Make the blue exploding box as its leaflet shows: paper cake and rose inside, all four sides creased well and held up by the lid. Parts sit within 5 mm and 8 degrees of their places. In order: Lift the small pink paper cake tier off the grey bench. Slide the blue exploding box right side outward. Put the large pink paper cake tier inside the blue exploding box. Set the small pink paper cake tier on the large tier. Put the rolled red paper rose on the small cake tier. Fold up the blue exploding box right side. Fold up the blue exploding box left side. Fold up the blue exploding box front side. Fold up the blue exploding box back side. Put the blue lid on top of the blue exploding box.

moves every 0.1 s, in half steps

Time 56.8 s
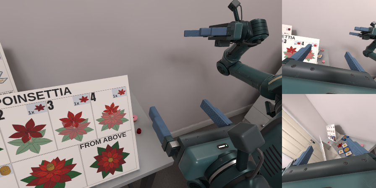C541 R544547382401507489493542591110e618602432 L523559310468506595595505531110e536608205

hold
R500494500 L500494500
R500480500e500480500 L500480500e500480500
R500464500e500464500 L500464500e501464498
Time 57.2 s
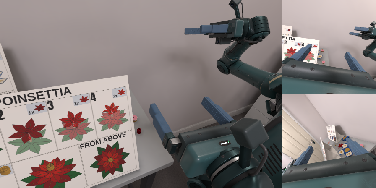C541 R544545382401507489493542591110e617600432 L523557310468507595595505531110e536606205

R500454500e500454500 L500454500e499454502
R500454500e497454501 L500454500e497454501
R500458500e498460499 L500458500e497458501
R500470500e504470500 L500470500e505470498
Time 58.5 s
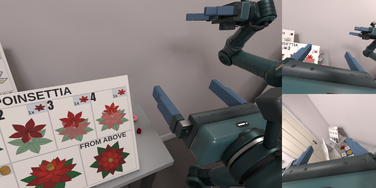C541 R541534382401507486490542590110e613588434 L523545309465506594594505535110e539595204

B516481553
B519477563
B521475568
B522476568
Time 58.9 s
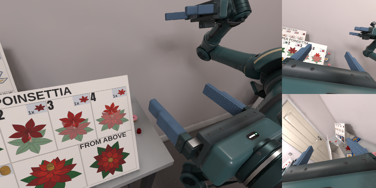C541 R524534377405507468474542587110e585588441 L520545302449506586586505551110e555595202

B521477565
B518480557
B513484545
B509489531
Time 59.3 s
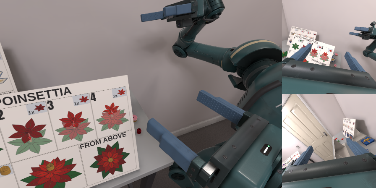C541 R509534369413507452459542581110e558588443 L517545295435507575576505565110e570595203

B504494515
hold
hold
hold
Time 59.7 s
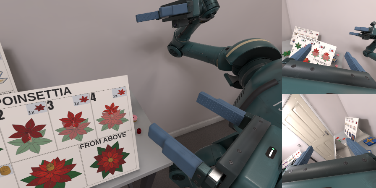C541 R507534368414507450457542580110e554588443 L517545294433506574574505567110e572595203

hold
hold
hold
R496506498497502497460 L492502507499498497460
R491514496495506491460 L483508519496498494460
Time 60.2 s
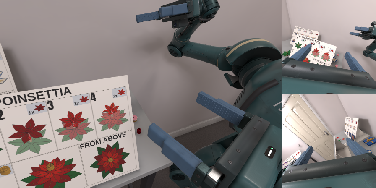C541 R507534368414507450458543580110e554588443 L517546295432507573574505568108e571594203

R484524493493510486460 L476520538493496490460
R476532489491512481460 L473534558491494487460
R471542487489516475460 L479546576487492485465
R469546486486518472460 L487554586488490483500
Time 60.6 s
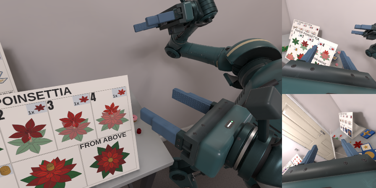C541 R502541366411517458472553580074e549588439 L511552307431519569571502570072e555592212

R472544485486518474460 L499560590488490483500
R474546486487518474460 L508566589486492483500
R472546485488518473460 L517572583487492481500
R470548484486518472500 L525576575489492482500
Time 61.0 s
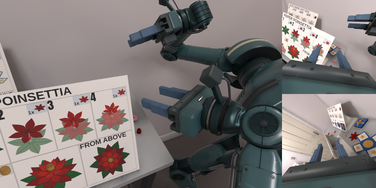C541 R495551362411532467495564576038e543589432 L512567326430535562566500575055e537592232

R472548485485518471500 L527576567488492483500e460502583
R476548489486518472500 L521574560487490481500e467502582
R484546501486518472500e494496493 L504578559484490477500
R490546517486518472500e508488517 L488584560482490476500
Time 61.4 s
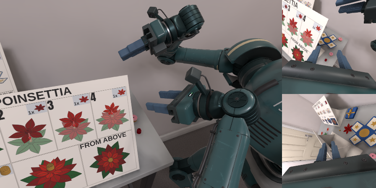C541 R490562360416548475520571568016e539589426 L516584340432551553560498580055e529593250

R501546536488518473500e522484539 L477584555482488476500
R511548549486518472500e530494545 L473584549483488475500e489494548
R515546558485518471500e537502545 L471582544483488475500e491488544
R517548558486518472500e542498548 L471582544483488475500e496502551
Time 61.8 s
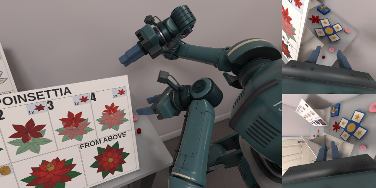C541 R492572370425563481544570556016e546588435 L510602352439569539552499585055e527594263

R516546556488518473500e540498542 L474578543484490477500
R515544553486516472500 L476574542487490481500
R515546555486518472500 L482564536491494485500
R516546556486518472500 L487550529495496491500
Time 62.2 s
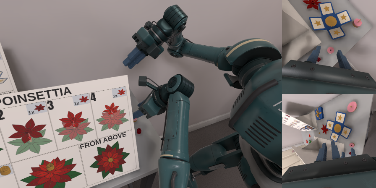C541 R495582382437575483565564542016e554589443 L505618361448581527546500589055e527597274

R516542551487516474500 L493532521
R515534544490514478500 L499518513
R510524531492510483500 L498508504
R506516520496508489500 L499502502
